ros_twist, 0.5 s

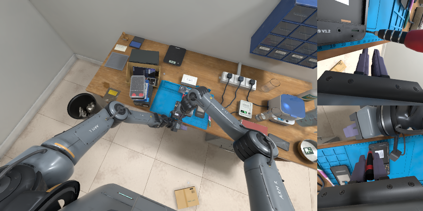R 487 -51 101, 0 0 -100, -4 100 0, 19. L 434 -108 -13, 15 -80 -59, -6 -60 80, 12. Camera 213 19 886, 34 12 -93, 34 -94 0

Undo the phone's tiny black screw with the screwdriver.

right_twist: {linear: {x: 0.001, y: 0.000, z: -0.001}, angular: {x: 0.00, y: 0.00, z: -0.42}}
right_gripper: {position: 0.000}
left_twist: {linear: {x: 0.000, y: 0.000, z: 0.000}, angular: {x: 0.00, y: 0.00, z: 0.00}}
left_gripper: {position: 0.012}
